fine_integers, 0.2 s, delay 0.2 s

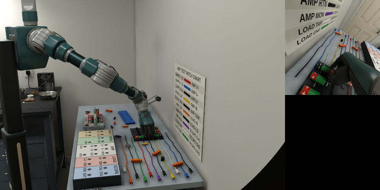R 488 -473 19, 16 -8 -98, -47 -88 0, 8, tips 15 30 125, 15 60 125, 6 44 73, -10 40 64, -21 40 58. Base. Camera -447 -1554 627, 61 75 -26, 78 -63 -1
48793,-47266,1927,29955,-7523,2696,760,1496,2961,12463,1549,6043,12541,618,4398,7269,-1000,4045,6448,-2135,3952,5815,0,0,0

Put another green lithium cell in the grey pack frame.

48886,-47313,2894,29974,-6905,3265,471,1505,3145,12423,1609,5804,12566,614,4377,7216,-1003,4043,6353,-2103,3973,5780,-2,-2,0
